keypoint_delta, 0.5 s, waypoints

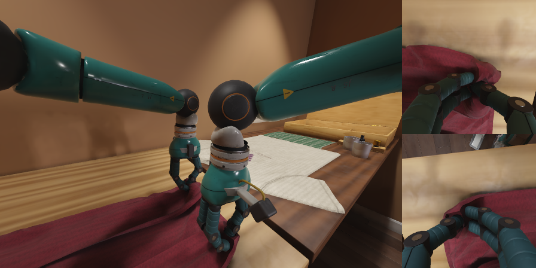R 40 243 194, -3 100 -2, -88 -3 -47, 0, tips 0 -14 145, 12 2 146, -12 4 146. L -47 241 353, -3 100 -2, 88 4 47, 0, tips 0 11 144, 12 -1 146, -12 -1 146. Base. Head 0 14. Camera 288, 0 24 97, 100 0 0

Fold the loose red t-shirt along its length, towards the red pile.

R501520500502499502510500507t500527485i500482490m500480489 L501521500507499504507501504t500477487i500518490m500521488 B500500500 E500499
